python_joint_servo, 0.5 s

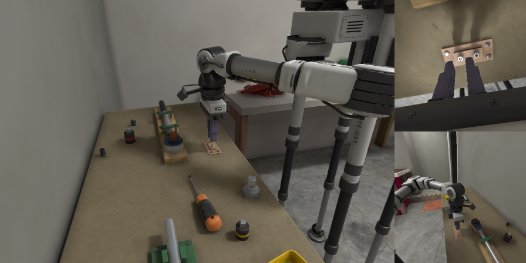R joints -75 96 80 135 79 93 -57, 573 41 49, 0 0 -100, -6 -100 0, 18. Torso joints 583. Camera 799 677 392, -24 -87 -44, -96 29 -4
arm.servo_j([-1.313, 1.675, 1.392, 2.353, 1.374, 1.621, -0.995])
arm.gripper.move(0.018)
torso.move(0.583)

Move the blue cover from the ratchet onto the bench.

arm.servo_j([-1.150, 1.740, 1.333, 2.082, 1.307, 1.688, -0.908])
arm.gripper.move(0.050)
